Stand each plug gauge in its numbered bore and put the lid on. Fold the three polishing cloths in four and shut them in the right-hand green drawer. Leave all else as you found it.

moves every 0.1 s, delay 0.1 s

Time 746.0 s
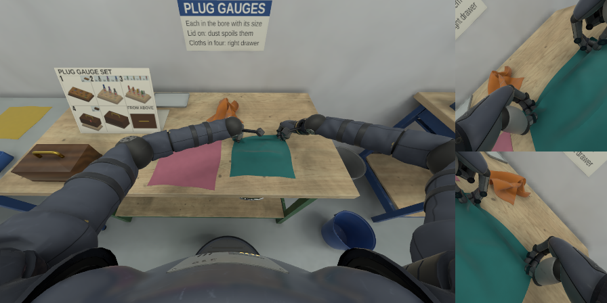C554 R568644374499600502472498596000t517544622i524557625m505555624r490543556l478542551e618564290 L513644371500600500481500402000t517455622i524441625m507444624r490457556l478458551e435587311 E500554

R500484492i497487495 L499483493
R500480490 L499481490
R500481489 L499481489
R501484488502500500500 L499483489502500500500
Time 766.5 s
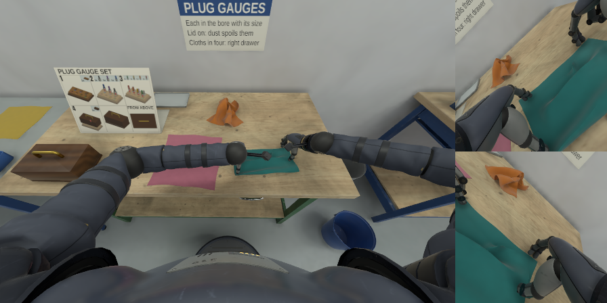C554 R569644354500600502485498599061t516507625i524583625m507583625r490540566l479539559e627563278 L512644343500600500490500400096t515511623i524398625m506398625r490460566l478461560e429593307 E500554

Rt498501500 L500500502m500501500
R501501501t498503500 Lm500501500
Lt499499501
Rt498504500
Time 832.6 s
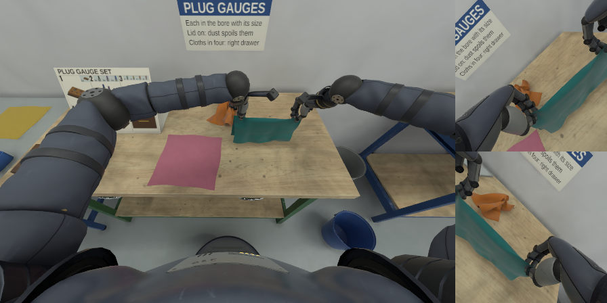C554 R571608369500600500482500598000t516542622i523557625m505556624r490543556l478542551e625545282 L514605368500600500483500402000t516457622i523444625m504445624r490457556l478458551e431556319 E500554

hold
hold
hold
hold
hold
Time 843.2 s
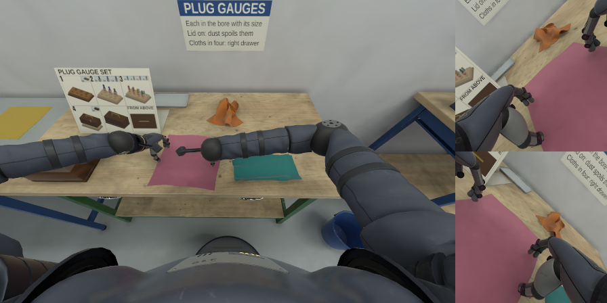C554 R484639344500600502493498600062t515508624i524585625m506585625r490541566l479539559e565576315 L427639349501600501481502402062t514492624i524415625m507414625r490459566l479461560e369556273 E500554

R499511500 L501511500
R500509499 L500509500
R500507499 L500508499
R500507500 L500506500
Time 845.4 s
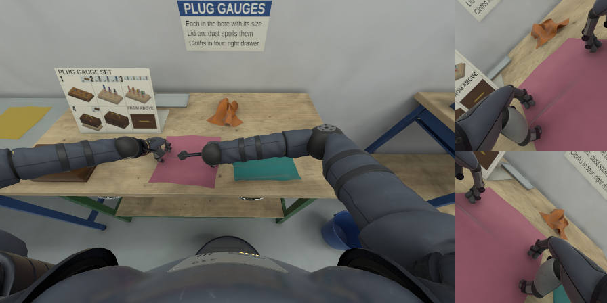C554 R483645344500600502493498600052t515514625i524580625m506580625r490540566l479539559e564579315 L428645349501600501481502402043t515481624i524424625m506423625r490459560l479460555e370559276 E500554

Ri500499500 Lt500504500i500497500m500498500r500501505l501502503
Lt500504501i500496500
Lt501505501m500498501l500500502
Rt500501500i500498500m500498500 Lt501501501i500501500m500499501l500499502
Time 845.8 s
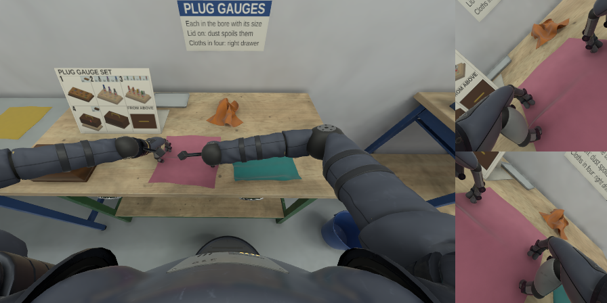C554 R483645344500600502493498600051t515513624i524579625m506579625r490540566l479539559e564579315 L428645349501600502481502402046t514483624i524421625m506421625r490460565l479462558e370559276 E500554

Rt500504500 Lt501502501m500502501
Rt500503500i500498500 Lt501497500m500501500
Rt500505500i500498500m500498500 Lt501493499i500503500m500504499r500500498l500500498
Rt500503500i500497500m500498500 Lt501492499i500503500m500504499r500500497
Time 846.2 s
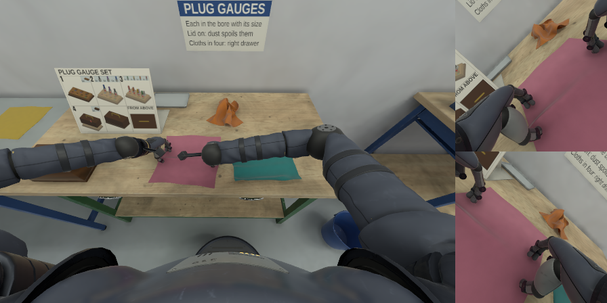C554 R483645344500600502493498600047t515515624i524578625m506577625r490540566l479539559e564579315 L428645350501600502481502402045t515482624i524423625m506422626r490460566l479461560e370559276 E500554

Rt500504500i500498500 Lt501488498i500505499m500506498l501500497
Rt501511499i500495499m500495499r500500498l500500498 Li500505499m500505499r500500497l501500497
Rt500502500i500499500m500499500r499500500l500500501 Lt500495500i500503500m500503500r500500497
Rt501507500i500496500m500497500r500500499l500500499 Lt500500501l500500498
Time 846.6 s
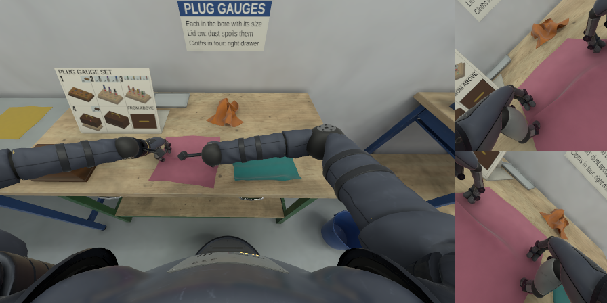C554 R483645344500600502493498600039t515520624i524573625m506574625r490540565l479539558e564579315 L428645349501600502481502402029t515472623i524428624m506428624r490460562l479461556e371559276 E500554

R501503501t500498501i500502501m500502501r500500501l500500501 Lt500502501r500499498l500499498
Rt500501500i500499500m500499500 Lt500503501
Ri500501500r500500501 L499502500t500505501i500499500m500499501r500500502l500500502
Rt500502500i500498500 Li500501500m500500501r500502503l500500502
Rt500507499i500496499m500497499r500500499l501500499 Lt500506501m500501501r500500506l500501505
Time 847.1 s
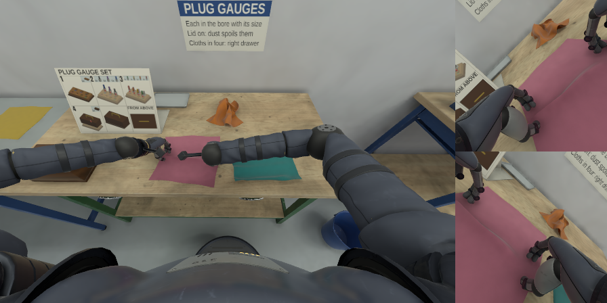C554 R483645344500600502493498600038t515520624i524573625m506573625r490540566l478539559e564579315 L428645349501600502481502402029t515472623i524428625m506428625r491460561l479460555e370559276 E500554

Rt500502500i500499500m500499500r500500501l501500500
Rt500508499i500496499m500496499r500500499l500500499 Lt500505501
Rt501512498i499495499m500495499r500500497l500500497 Lt500505501l500500501
Rm500495499r500500497l501500497 Lt500505501
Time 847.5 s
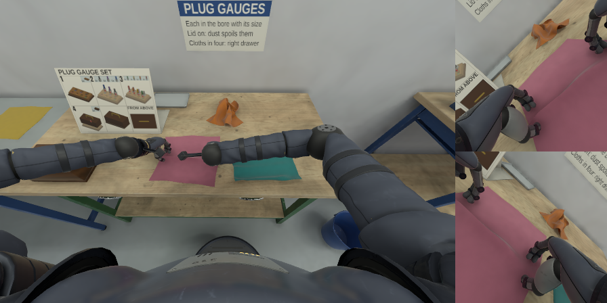C554 R483645344500600502493498600031t515524624i524570625m506570624r490540565l479539559e564579315 L428645349501600502480502402031t515475624i524429625m506429625r491460566l479461559e370559276 E500554

Rt501514497i499493499m500494499r500500497 Lt500499500m500501500
Rt501508498m500495499r500500497l501501498 Lt500494499i500502500m500503499r499500499l500500499
Rt500503500i500497500m500497500l500500498 Lt501489497i499505499m500505498r500500497l501500497
Rt499497502m500499501r500500497l500500498 Lt501488497m500506498
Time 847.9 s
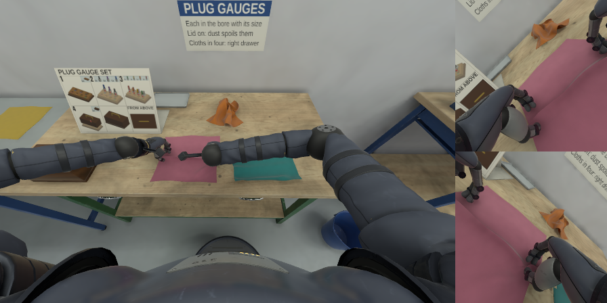C554 R483645344500600502493498600010t516538621i523563624m506563623r490540561l479540555e564579314 L428645349501600502481502402028t515474624i524430625m506431625r490460566l479461559e370559276 E500554

Rt499495502i501500501r500500497l500500498 Lt501486496i499507498m500507498r500500497
Rt499495502r500501498 Lt501489498i500506499m500506499r500500497l501500498
Rm500500501l500501499 Lt501493499l500500498
Rt499495502r499502501l500501501 Lt500498500r500500497l500500498
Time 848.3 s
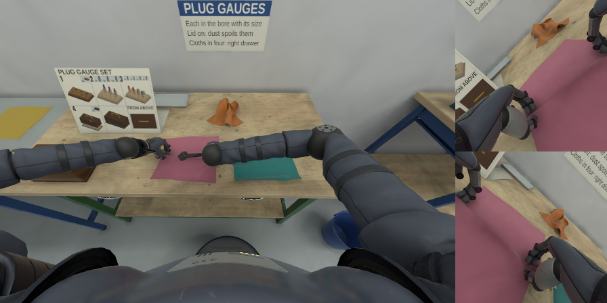C554 R483645344500600502493498600012t516536622i523562624m506563624r490540558l479540553e564579314 L428645349501600502481502402007t516460620i523437624m506439623r490460562l479461556e370560275 E500554

Rr499501502l500500502 Lt500502501i500502500r500500497l500500498
Rr500500503l500500503 Lt499504502i500500501m500499501l500499498
Rr500499503l500499503 Lt499506502r500499498
Rr500499503 Lt499506502i500499501m500498502
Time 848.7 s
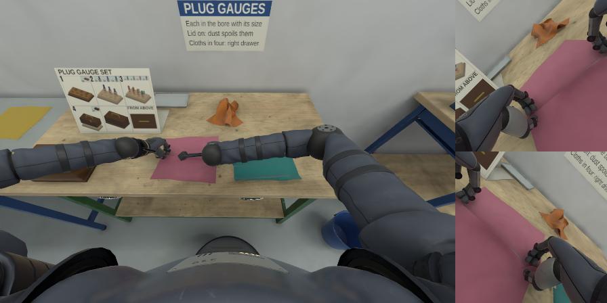C554 R483645344500600502493498600012t516535623i524562625m506563625r490541561l478540555e564579314 L428645349501600502481502402007t516461622i523438624m506439623r491460559l479460553e370559275 E500554

Rl501499502 Lm500499501r499498501l500499501
Rr500500502 Lt499505502r499499502l500500502
Rt500495501 Lr500500503l500500503
Rl500500501 Lr500501503
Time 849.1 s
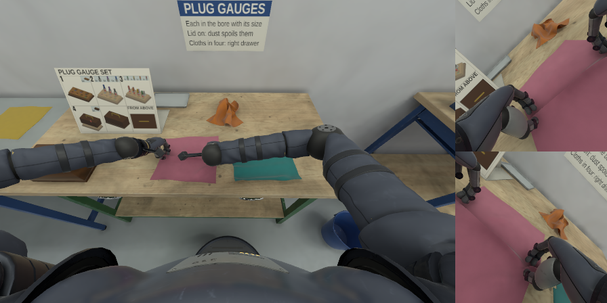C554 R483645344500600502493498600013t516535623i524562625m506563625r490540564l479539558e564579315 L428645349501600502481502402011t515464623i523437625m506438624r490458560l478460554e370559275 E500554

Rr500500501 Lt500504501r500501503l501501502
R500502500499500500500i500501500m500501500 Lt500505501i501499500m500499501l500500501
R500502501t499493501i500503500m500503500r500500501l500500501 Lt500507501i501497500m500496501r500500502l500500502
R500502502499500500500t499489502i500508501m500508501r500500501 Lt500512502i500493501m500492501r500500502l500500502
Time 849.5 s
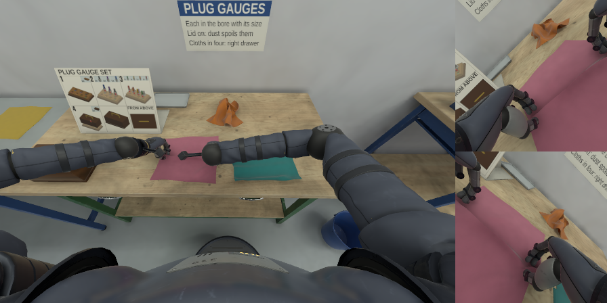C554 R483645344500600501493499600014t515534623i524563625m506563625r490540565l479539558e564579315 L428645349501600502481502402013t515465623i524436625m506438625r490460563l479460557e370559275 E500554

R500502502t500489501i500509501m500509501r500500501 Lt500513501i500492500m500490500r500500502
Rt500488501i500508501m500508501 Lt500513501i500494500m500491500r500500502l500500501
R500503501t500487500i500506500m500507500 Lt500515501i500494500m500491500l500500501
R500503502t500487500i500505500m500508500 Lt500515500i500495500m500495500
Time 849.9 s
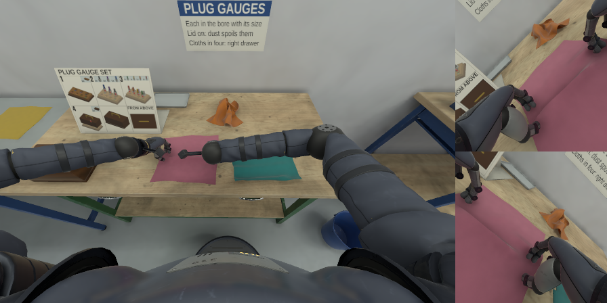C554 R483645345500600501493499600031t515525624i524572626m506571625r490540566l478539559e564579315 L428645349501600502481502402031t515474624i524428625m506428625r490460565l478460558e370559276 E500554

R500503502t500486500i500506500m500509500 Lt501515500i500495500m500496500
Rt501486500i500508500m500510500 Lt501515500i500494500m500496500l501501501
R500503501t501487501i500508500m500508500 Lt501513500i500496500
R500503502 Lt500513500i500495500m500495500
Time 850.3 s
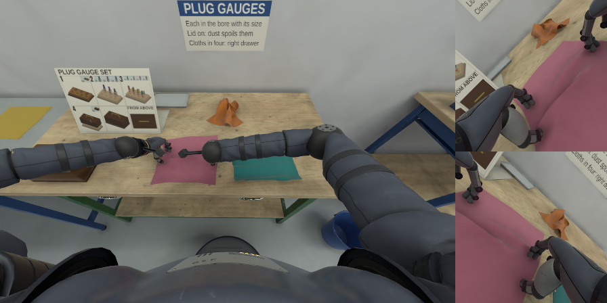C554 R483645346500600501493499600049t515515623i523577625m506580625r490540566l478539559e564579315 L428645349501600501481502402051t515488624i524422625m506422625r490460566l479461560e370559276 E500554

R500503502
R500503501t500504500i500498500m500499500 Lt500509500i500495500m500495500
R500503501t500513500i500494500m500495500r500500498l501500499 Lt500506500
Rt501522498i500490499m500491499r500500497l501500497 Lt500507500i500495500m500495500
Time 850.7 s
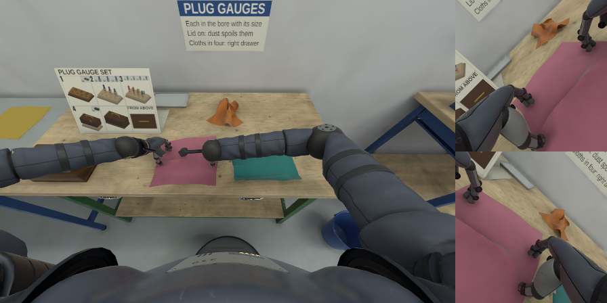C554 R483645347500600500493500600057t515510624i523581625m506583625r490540566l478539559e564579315 L428645349500600501481501402065t515497624i524417625m506417625r490460566l479461560e370559276 E500554

Rt502526496i499489499m500489499 Lt500504500
Rt501518497r500500497 Lt500502500
Rt500506499i500495500m500495500r500500497l501501497 Lt500500501
Rt499498501 Lt500498500
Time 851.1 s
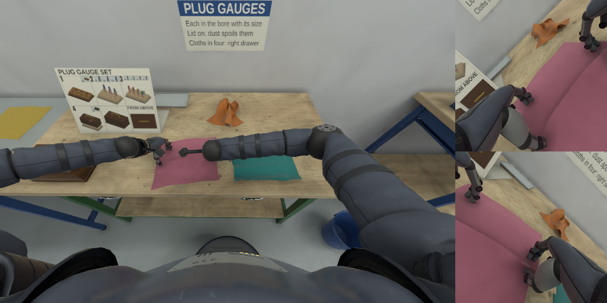C554 R483645347500600501493499600022t516534621i523570624m506572624r490540562l479539556e564579314 L428645349500600501481501402073t515501624i524413625m506413625r490460566l479461560e370559276 E500554

Rt499496502r500500497 Lt500497500
Rt500496501r500501498l500501498 Lt500496500
Rt500496501l499501499 Lt500495500
R500502500m500500501r500501500l500500501 Lt500496501i500501500m500501500
Rt500496501r500500502l500499502 L500501501t500490501i500504500m500504500r500500499l500500499
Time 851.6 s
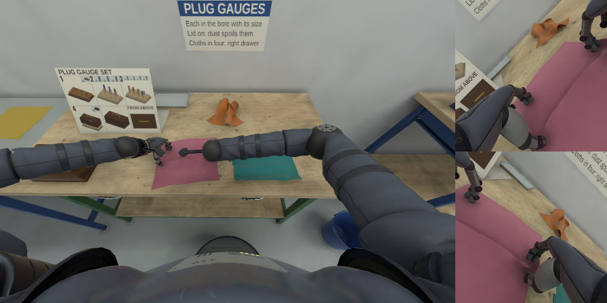C554 R483645347500600501493499600023t515531623i523568625m506571624r490541559l479541553e564579315 L428645349500600501481501402071t515499624i524413625m506413625r490460566l479461560e370559276 E500554

Rt500496502r500500503l500499503 L500498501t501482500i499508500m500508499r500500497l500500497
Rt500496501r500500503 L500496499501499500500t501473498i499512499m500511498
Rr500500503l500500502 L500493496501497500500t502470496i499515499m500514498r500500497l501500497
Ri500500501l501500502 L500494492500495500500t499503500i501500500m500499501r500500503l500500502
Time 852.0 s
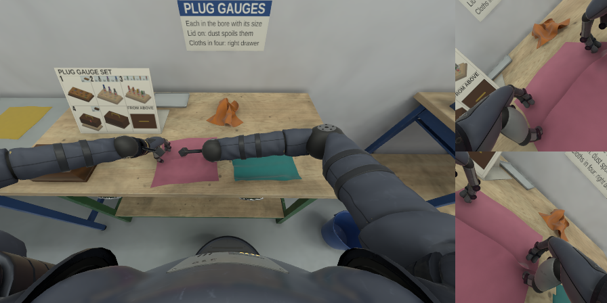C554 R483645347500600501493499600024t515530623i523568625m506570625r490541562l478540556e564579314 L428644349500600501482501402041t516478624i523423625m506422624r490460563l479461557e370559275 E500554

L500497489499493500500i501495501m500496502r500500502l500500502
Rr500500501 L500500486499492500500i501493501l500500503
Rl500500501 L500501486500491500500r500500501
Rr500500501 L500502488500492500500
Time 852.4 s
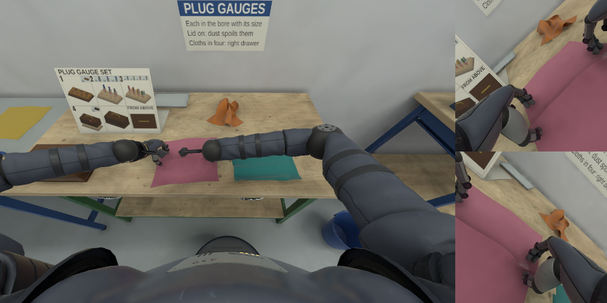C554 R483645347500600501493499600026t515528623i523568625m506570625r490541564l479540558e564579315 L427642343500600501492501400049t515485624i524421626m506421625r490460565l479461559e369559272 E500554

L500503491500494500500
L500504494499496500500
L500505498
L500505500
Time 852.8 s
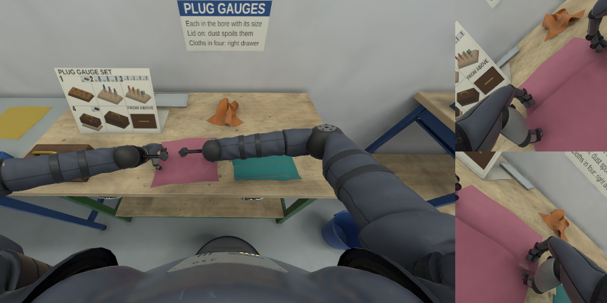C554 R483645347500600501493499600026t515528623i523568626m506570625r490541565l479539558e564579315 L427644340500600500501500400050t515486624i524421626m506421625r490460566l479461560e369561271 E500554

L500504500
L500503500
L500503500
Lt500503500i500497499m500497500
L500503501
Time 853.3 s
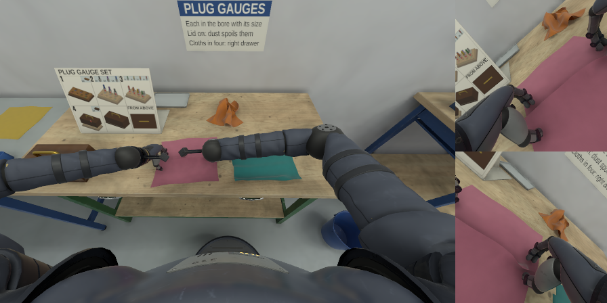C554 R483645347500600501493499600026t515528623i523568626m506570625r490541565l479539558e564579315 L427645340500600501501501400050t515486624i524421626m506421625r490460566l479461560e369561272 E500554

Li500496500m500496501
Lt501503501m500496501
Lt501506501i500497501m500493501
L500503501t501506500i500498500m500493501e502499504
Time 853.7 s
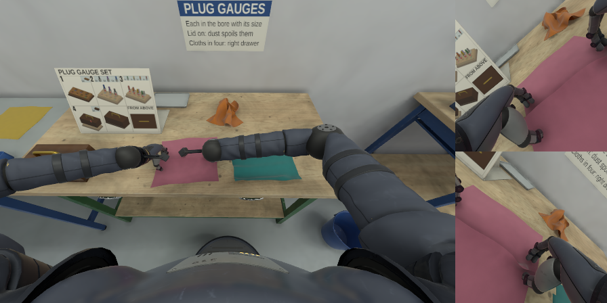C554 R483645347500600501493499600026t515528623i523568626m506570625r490541565l479539558e564579315 L427645341500600501501501400055t514488624i524417625m506419625r490460566l479461560e369561272 E500554

L499503503t501508500i500496500m500490501e502497505
L499503503t501507500e501498503
L499503503t501509499i500495500m499489500e502501503
L500503503
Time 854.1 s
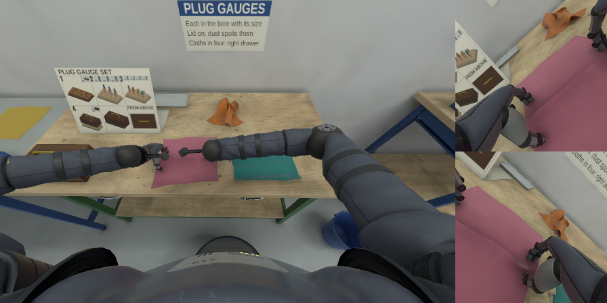C554 R483645347500600501493499600026t515528624i523568626m506570625r490541565l479539558e564579315 L427645341500600501500501400069t515496625i524413625m506412625r490460566l479461560e369560273 E500554

L500503504t501508499i500495500m499489500
L500503504t500505500m500492500
L500502504t500502500i500495500m500491500
L500502504t499499501
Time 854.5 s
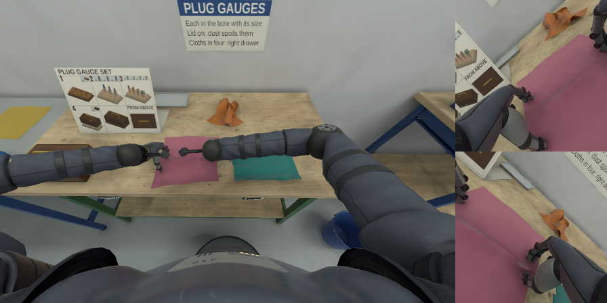C554 R483645347500600501493499600026t515528624i523568626m506570625r490541565l479539558e564579315 L427645343500600501500501400084t516504624i524408625m506403625r490460566l479461560e370560274 E500554

L500502504t499501501i500495500m500492500
L500502504m501494500
L499502504
L499502503i500501500m501498500
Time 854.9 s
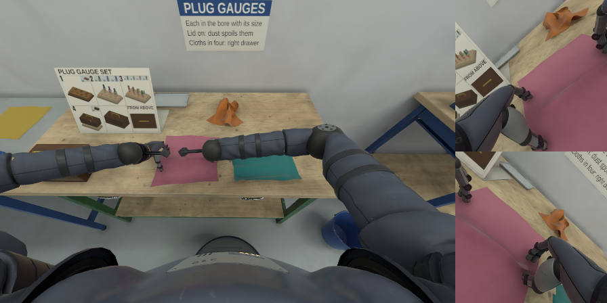C554 R483645347500600501493499600026t515528624i523568626m506570625r490541565l479539558e564579315 L427645344500600500501500400090t515505625i524402625m506397625r490460566l479461560e370560275 E500554

Lt500495501i500503501m500504501r500500499l500500499
Lt500490501i499506501m500507501r500500497l500500497
Lt500486502i499507501m500509501l501500497
Lr500500497
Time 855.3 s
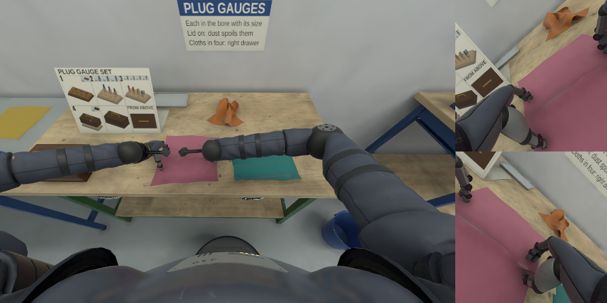C554 R483645347500600501493499600026t515528624i523568626m506570625r490541565l479539558e564579315 L427644345500600501500501400082t515500626i524406626m507400625r490460564l479461558e370560275 E500554

Lt501493500r500500497l501499497
Lt501498500i500500499m500501500
Lt501501499i500498499m500499500r500500497
Lt500502499r500499498l500499498
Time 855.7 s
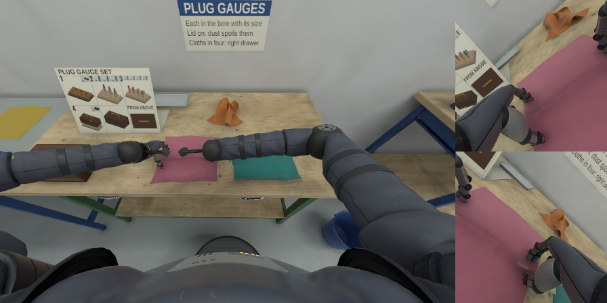C554 R483645347500600501493499600026t515528624i523568626m506570625r490541565l479539558e564579315 L427644345500600500500500400072t515495626i523410626m507405626r490460561l479460555e370560275 E500554

L500502500t500501499i501500500m500501500
L500498500
L499495501500500500500t500496500i500504500m500504500l500500501
L499493502500501500500t501492500i499505500m500505500r499499499l500500499
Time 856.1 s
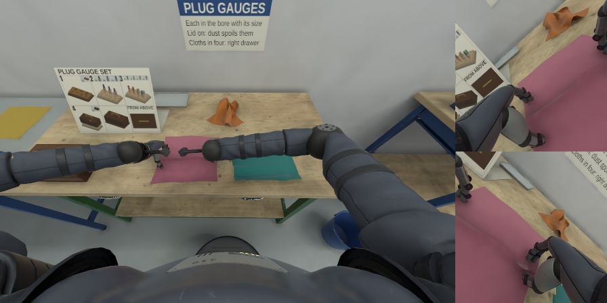C554 R483644347500600501493499600026t515528624i523568626m506570625r490541565l479539558e564579315 L427644345500600500500500400074t515496625i524409626m507406626r490459559l479459553e370560275 E500554

L500494502500502500500t501486500i499508500m500508500
L501497502500503500500t500502500i500499500m500501500r500501507l500501506
L501500503500503500500t500498500i500503500m500505500r500501506l500501505
L500501503500503500500t499507499i501498500m500501500r500502504l501502504
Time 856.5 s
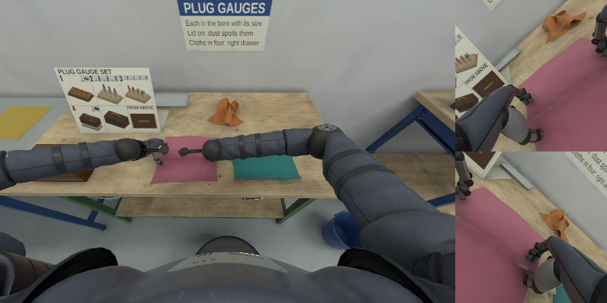C554 R483644347500600501493499600026t515528624i523568626m506570625r490541565l479539558e564579315 L427642345500600500497500400061t515488625i523414626m507411626r490460562l478460556e370559274 E500554

L500500503500503500500t500502500i500499500m500501500r500500502l500500502
L500500503500503500500t500492499i500504500m500505499r500499500l501500500
L500500503500503500500t500496500i500503500m500505500r500500502l500500502
L500501503501504500500m500505500r500500501
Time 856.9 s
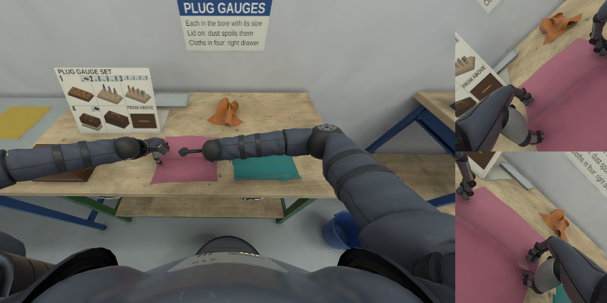C554 R483644347500600501493499600026t515528624i523568626m506570625r490541565l479539558e564579315 L427642347500600500493500400057t515487625i523416626m507415625r490459565l479461559e370559274 E500554

L500502503501503500500t500499500i500504500m500505501l500500501
L499504502500502500500m500504500
L500504501t500497500i500504500m500504500
L500504500i500501499
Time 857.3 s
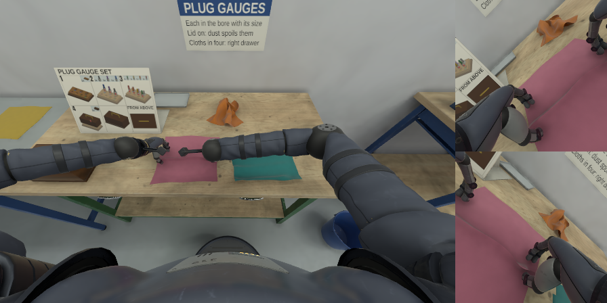C554 R483645347500600501493499600026t515528624i523568626m506570625r490541565l479539558e564579315 L427643348500600501489501401049t515485625i523420626m507421626r490460566l479461560e370559275 E500554

L500504500t500493499i500504499m500504499r500500499l500500499
L500504501t500499500i500502500m500501500r500499500l501500500
Lt500501500r500500501
L500502500m500498500r500500501
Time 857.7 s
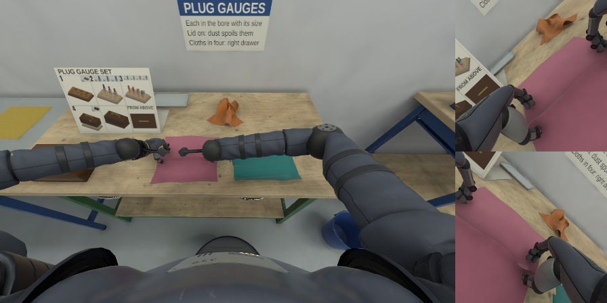C554 R483645347500600501493499600026t515528624i523568626m506570625r490541565l479539558e564579315 L427644348500600501489501401043t515481624i523423625m506424625r490460566l479461559e370560275 E500554

hold
Lt500503500
L500502500
hold
Lt500503500
Rt500498501i500501500m500501500r500499501 Lt500498500i500502500m500501500
Rt500495501i500503500m500502500l500500501 Lt501493499i500504499m500503499r500500498l500500499
Rt500492501i500506500m500504500 Lt501488498i500506499m500505499r500500497l500500497
Rt500491501i500507500m500504501 Lt501487498i500506499m500505499
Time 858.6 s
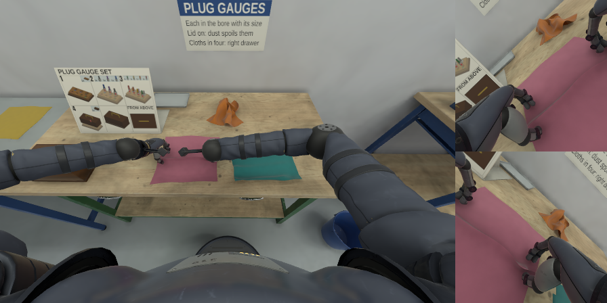C554 R483644347500600501493499600028t515528624i523569625m506571625r490540566l479539559e564579315 L427644348500600501489501401040t515481624i523425625m506425624r490460565l479461559e370560275 E500554

Rt500490501i501506500 Lt501492499r500500497l501500497
Rt500490501 Lt500498500m500502500r500500497l501499497
Rt500491500i500501500m500502500 Lt500502501m500501501
Rt500492500 Lt499503501m500500501r500500497l500499498
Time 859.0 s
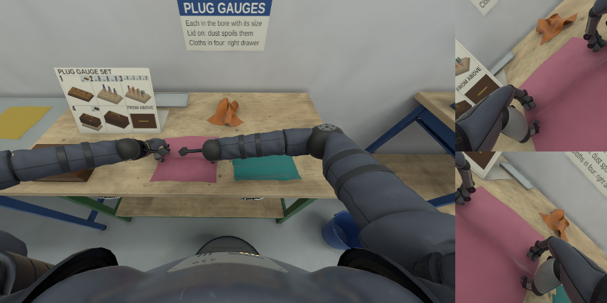C554 R483644347500600501493499600039t515520624i524576626m506574625r490540566l479539559e564579315 L427645348500600501489501401027t516471623i523429625m506429624r490460562l479461555e370560275 E500554

Rt500502500i500499500m500499500 Lt500503501i500500501r500500499
Rt500510499i500496499m500496499r500500499l500500499 Lt500505501i500499501m500499501r500500502l500501502
Rt501519497i499492499m500492498r500500497l500500497 Lt500506501i500498501m500498501r500501503l500501504
Rt502524495i499490498m500490497l501500497 Lt500506501i500497500r499499504l500501503
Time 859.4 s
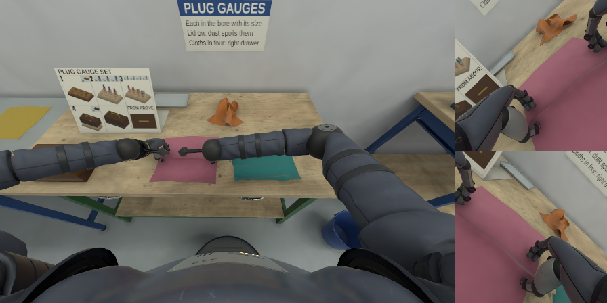C554 R483645347500600501493499600036t515522624i524573625m506572625r490540565l479539559e564579315 L427645348500600501489501401030t516474624i523429625m506429625r490460561l479461555e370560275 E500554

Rt501516496r500500497 Lt499506501r499499504l500501502
Rt500505499m500497500r500500497l501501498 Lr500500502l500500502
Rt499496502i500500501l500500498 Lt499505501m500498500r500500502
Rt499493503m500501502r500500497l500500498
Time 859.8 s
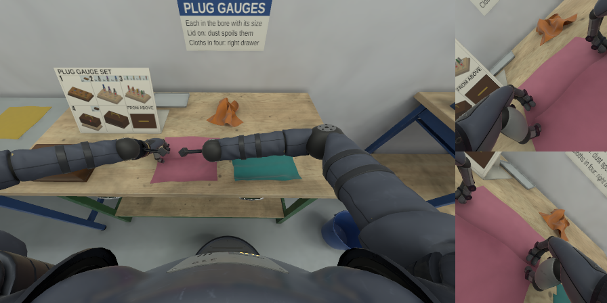C554 R483645347500600501493499600010t516540620i523566623m506564623r491540561l479540556e564579314 L427644348500600501489501401035t515478624i523427625m506428625r490460565l479461558e370560275 E500554

Rl500500498 Lt500501500i500502500m500501500
Rt500494502i501501501m500502501r499500500l501500500 Lt500496500
Rt500491502i501502501m500503501r499501504l500500503 Lt501491498i500504499m500505499r500500497l501499498
Rt499489502i501503501m500504501r500500504l500499503 Lt501488498i500504499m500505499
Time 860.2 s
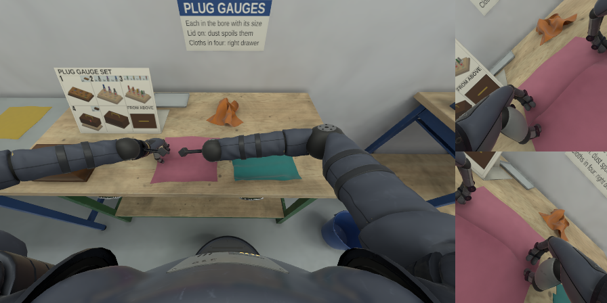C554 R483645347500600501493499600015t516535622i523566625m506565624r490540560l479540554e564579315 L427644348500600501489501401034t515478624i523428625m506428625r490460566l478461559e370560275 E500554

Rt499489502 Lr500500497l501499497
Rt499490502m500503501r500500502l500500502 Lt500497500r500500497
Rt500491502i500503501m500503501r500500502l500500502 Lt500501501i500500501r500500497l500500498
Rt500490502i500504501m500503501 Lt500503501m500500501l500500498
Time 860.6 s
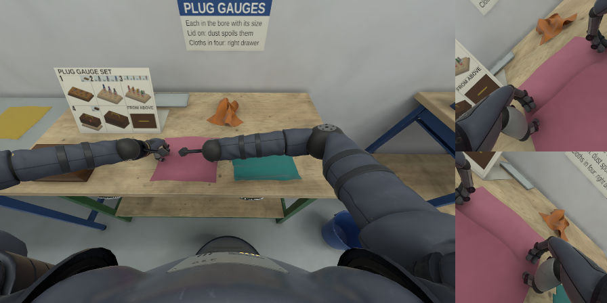C554 R483645347500600501493499600023t515529623i524567625m506568625r490540564l479539557e564579315 L427645348500600501489501401021t516468623i523432624m506433624r490460562l479460556e370560275 E500554

Rt500496501i501500500m500499500r500500502l500500502 Lr500499498
Rt500496501i500499500m500498500 Lm500501500r500499499
Rt501500500i500498499m500499500 Lt500498500i500502500m500502500
Rt501507499i499495499m500497499r500501499l501500499
Rt501513497i499493498m500494498r500500497l501500497 Lm500502500r500499499
Rt501514496i499493498 Li500502500
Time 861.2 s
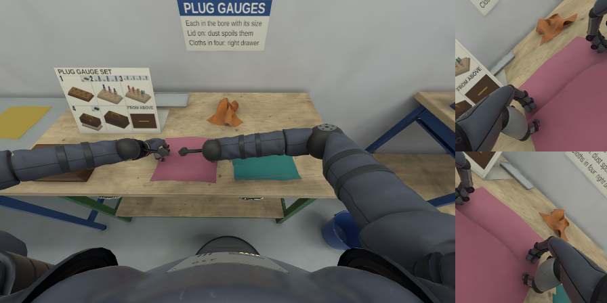C554 R483644347500600501493499600023t515529624i524566625m506567625r490540566l478539560e564579315 L427645348500600501489501401020t516468623i523433625m506434625r490459560l479460554e370560275 E500554

Rt502515495i499493498m500493497r500500497l501500497 Lt500495499i500503499m500503499l500499499
Rt501509497m500495498r500500497l501500498 Lt500494498i500504499m500504499r500499498l500499498
Rt501510497i500494499m499494498r500500497l500500498 Lt501488496i499506498m500506498
Rr500500497l500500498 Lt501487496i499507498m499507498r500499498
